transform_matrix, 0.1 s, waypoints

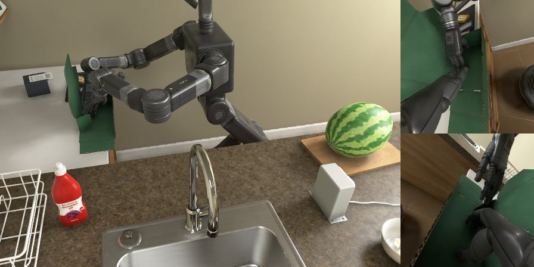R 541 -56 857, 1 0 -100, 18 98 0, 61, tips 14 8 124, 22 86 125, 4 83 125, -12 85 122, -27 87 109. L 491 121 924, -14 21 -97, -53 81 25, 30, tips 56 -104 75, 27 -143 97, 4 -154 101, -18 -145 98, -40 -123 85. Base. Camera 397 1416 1740, -20 -78 -59, -97 24 2
right matrix: -0.984 0.178 0.008 0.541 0.178 0.984 -0.002 -0.056 -0.008 -0.001 -1.000 0.857; gripper: 0.061; thumb: 0.014 0.008 0.124; index: 0.022 0.086 0.125; middle: 0.004 0.083 0.125; ring: -0.012 0.085 0.122; little: -0.027 0.087 0.109
left matrix: -0.835 -0.532 -0.139 0.491 -0.550 0.808 0.212 0.121 0.000 0.253 -0.967 0.924; gripper: 0.030; thumb: 0.056 -0.104 0.075; index: 0.027 -0.143 0.097; middle: 0.004 -0.154 0.101; ring: -0.018 -0.145 0.098; little: -0.040 -0.123 0.085
base: 0.000 0.000 0.000

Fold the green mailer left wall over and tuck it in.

right matrix: -0.984 0.179 -0.003 0.539 0.179 0.984 -0.025 -0.059 -0.001 -0.025 -1.000 0.841; gripper: 0.059; thumb: 0.015 0.010 0.124; index: 0.021 0.083 0.125; middle: 0.004 0.083 0.126; little: -0.028 0.086 0.109
left matrix: -0.836 -0.531 -0.141 0.438 -0.549 0.808 0.212 0.195 0.002 0.255 -0.967 0.953; thumb: 0.056 -0.103 0.074; index: 0.028 -0.143 0.096; middle: 0.005 -0.154 0.101; ring: -0.018 -0.145 0.097
